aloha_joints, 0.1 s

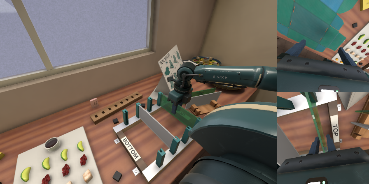R joints 62 98 -71 119 -91 81 23, 313 -445 82, 0 0 -100, 0 -100 0, 24. L joints 108 88 -89 115 -81 107 -134, 340 418 216, 0 0 -100, 30 -95 0, 110. Torso joints 397. Base. Camera 99 -52 490, 65 -48 -59, -60 -80 0
[1.890, 1.532, -1.553, 2.009, -1.412, 1.870, -2.334, 1.00, 1.086, 1.705, -1.239, 2.084, -1.588, 1.414, 0.395, 0.22, 0.397, 0.000, 0.000, 0.000]

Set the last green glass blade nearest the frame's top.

[1.890, 1.532, -1.553, 2.009, -1.412, 1.870, -2.334, 1.00, 1.099, 1.710, -1.217, 2.088, -1.571, 1.444, 0.393, 0.22, 0.397, 0.000, 0.000, 0.000]
